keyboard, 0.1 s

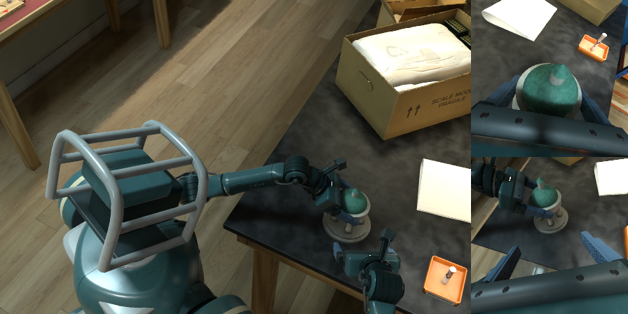R 302 1002 595, 4 62 78, 100 0 -6, 110. L 318 1053 761, 79 61 -10, -11 -2 -99, 98. Base. Camera 1141, 0 75 67, 100 0 0

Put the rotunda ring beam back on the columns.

L> d1 f1 w1 l1 x10
